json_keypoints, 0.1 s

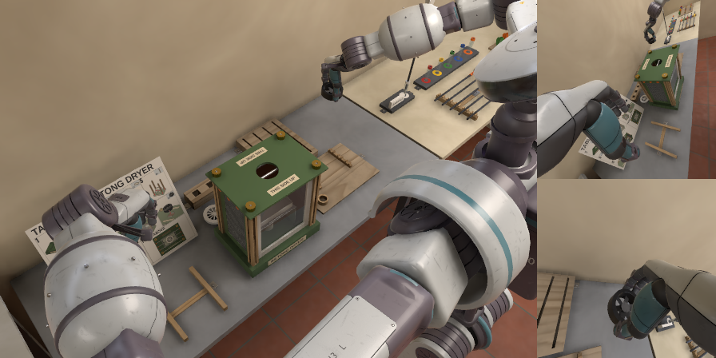R 730 -374 209, 1 -1 -100, 86 -51 1, 68, tips 21 11 153, 34 99 155, 9 100 154. L 458 520 439, 0 0 -100, -70 71 0, 77, tips 21 -9 154, 30 -106 155, 6 -107 154. Base. Camera -126 678 1241, 50 -43 -75, -66 -75 0
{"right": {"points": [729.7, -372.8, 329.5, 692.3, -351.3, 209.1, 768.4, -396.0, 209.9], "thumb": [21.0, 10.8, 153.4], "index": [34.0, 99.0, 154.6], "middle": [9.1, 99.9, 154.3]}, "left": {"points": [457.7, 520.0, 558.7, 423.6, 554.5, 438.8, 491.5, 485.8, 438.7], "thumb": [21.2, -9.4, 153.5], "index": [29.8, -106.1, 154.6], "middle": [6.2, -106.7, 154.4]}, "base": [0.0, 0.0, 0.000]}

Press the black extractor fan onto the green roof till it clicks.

{"right": {"points": [707.6, -312.1, 354.5, 675.2, -294.2, 234.5, 738.8, -331.3, 234.4], "thumb": [23.2, 47.7, 147.4], "index": [31.9, 79.1, 151.6], "middle": [8.7, 80.9, 150.1]}, "left": {"points": [457.3, 520.0, 559.0, 423.4, 554.5, 439.0, 491.3, 485.7, 439.0], "thumb": [21.2, -8.9, 153.5], "index": [29.8, -106.0, 154.6], "middle": [6.2, -107.1, 154.5]}, "base": [-0.1, 0.1, 0.000]}
